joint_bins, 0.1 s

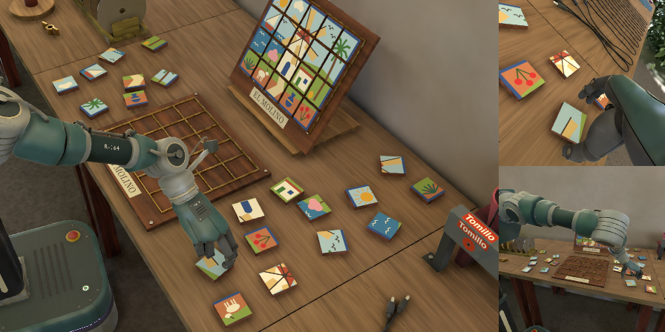R joints 21 82 -57 92 34 -55 104, 413 -570 875, 1 0 -100, 40 -92 0, 74, tips 15 2 124, 24 91 125, 6 91 125, -10 40 66, -21 39 60. Torso joints 809. Base. Camera 203 -1277 1848, 27 65 -71, 93 -37 1

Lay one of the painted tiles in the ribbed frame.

127 126 128 126 126 129 129 197 128 128 128 128 128 128 128 128 128 128 128 128 128 128 128 128 128 128 128
